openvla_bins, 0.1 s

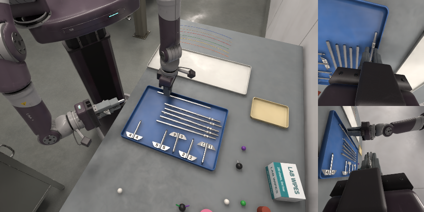R -150 -7 666, 87 -40 27, -7 -65 -75, 9. L 38 -64 855, -1 56 83, 38 -77 52, 13. Base. Camera 717, 0 -56 -83

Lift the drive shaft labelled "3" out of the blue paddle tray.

128 128 128 128 128 128 0 128 129 129 128 128 128 36 128 128 128
